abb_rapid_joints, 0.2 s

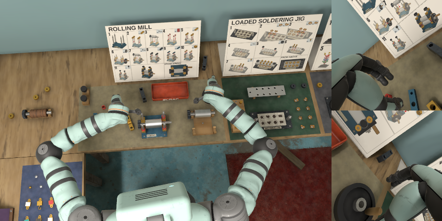R joints 58 53 -48 88 62 -89 73, 620 -293 72, -2 -21 -98, 99 -11 0, 81, tips 13 -10 103, 18 88 105, 3 89 105. L joints 72 48 -59 107 79 -113 121, 552 136 131, -1 -1 -100, -96 -28 1, 32, tips 12 -17 104, 20 -62 105, 6 -62 105. Torso joints 228. Base. Camera 99 -22 1364, 32 -3 -95, -8 -100 1
T_ROB_R: MoveAbsJ [58.2,52.9,-47.8,88.0,61.5,-88.8,73.1], vmax, fine, tool0;
T_ROB_R: g_MoveTo 80.6;
T_ROB_R: Set_thumb [12.8,-10.4,102.9];
T_ROB_R: Set_index [17.6,87.7,104.7];
T_ROB_R: Set_middle [3.5,89.3,105.1];
T_ROB_L: MoveAbsJ [72.1,47.5,-59.0,106.5,78.9,-113.0,121.5], vmax, fine, tool0;
T_ROB_L: g_MoveTo 32.1;
T_ROB_L: Set_thumb [12.3,-17.0,104.3];
T_ROB_L: Set_index [20.2,-61.8,105.2];
T_ROB_L: Set_middle [5.6,-61.5,105.0];
Set_torso [227.8];
Set_base [0.0,0.0,0.0];

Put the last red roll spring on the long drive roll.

T_ROB_R: Set_thumb [13.0,-11.0,102.7];
T_ROB_R: Set_index [17.8,89.4,103.8];
T_ROB_R: Set_middle [3.5,89.5,105.0];
T_ROB_L: MoveAbsJ [70.0,48.4,-59.5,101.2,76.3,-112.4,124.4], vmax, fine, tool0;
T_ROB_L: g_MoveTo 32.2;
T_ROB_L: Set_thumb [12.6,-17.5,104.4];
T_ROB_L: Set_index [20.2,-61.2,105.2];
T_ROB_L: Set_middle [5.5,-61.6,105.0];
Set_base [-0.1,0.0,0.0];
